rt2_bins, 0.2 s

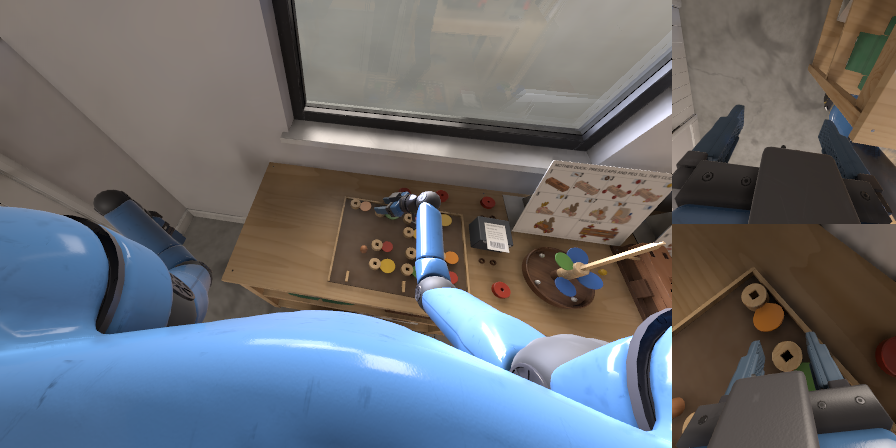R 633 -106 863, 36 57 -74, 85 -53 0, 53. L 341 659 917, 0 0 -100, 0 -100 0, 94. Base. Camera 95 10 1650, 47 7 -88, 15 -99 0

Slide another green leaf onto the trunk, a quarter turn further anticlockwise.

0 127 128 116 128 128 128 111 128 128 128 128 128 128 0 128 128 128
